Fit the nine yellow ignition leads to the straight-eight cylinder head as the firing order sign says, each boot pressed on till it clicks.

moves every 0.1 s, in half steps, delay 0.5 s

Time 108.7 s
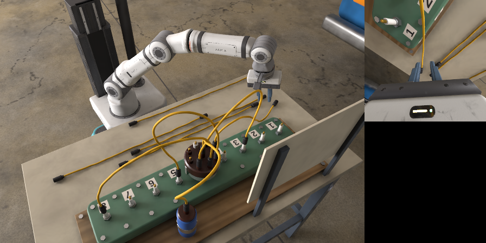C549 R576689444522597508409517538025e481654477

R529544530526514496500
R518546519519510497500
R511542513513506499500
R505524505506504500500
R501510502
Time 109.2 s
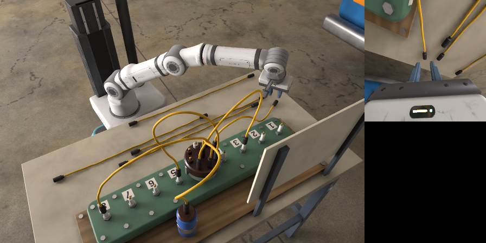C549 R590698458526591533416505554025e491666474

hold
hold
R502510499502498499500
R504522501503496497500
R502534500
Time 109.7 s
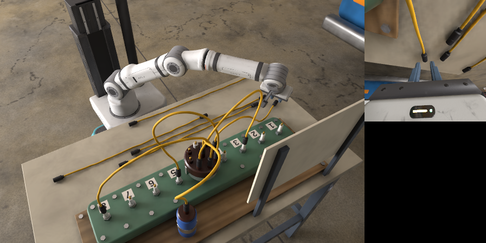C549 R592706461529587541420499560025e490665474

R500534500
R500522500
hold
hold
R500500500
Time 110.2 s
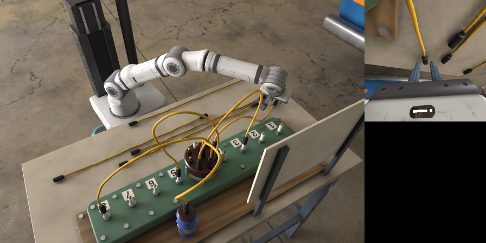C549 R593710462530586542419500558025e490665474

R500500500500500500475
hold
hold
hold
hold
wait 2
